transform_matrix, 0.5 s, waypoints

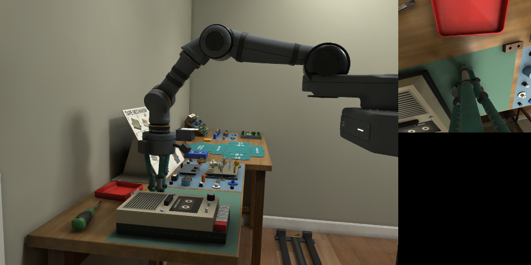R 659 -108 17, 1 0 -100, 49 -87 0, 18. Base. Camera 399 845 350, 14 -98 -13, -99 -15 3
matrix: 0.871 0.492 0.006 0.659 0.492 -0.871 0.000 -0.108 0.005 0.003 -1.000 0.017; gripper: 0.018
base: 0.000 0.000 0.000

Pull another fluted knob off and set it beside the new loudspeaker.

matrix: 0.871 0.492 0.006 0.660 0.492 -0.871 -0.001 -0.107 0.004 0.003 -1.000 0.016; gripper: 0.032
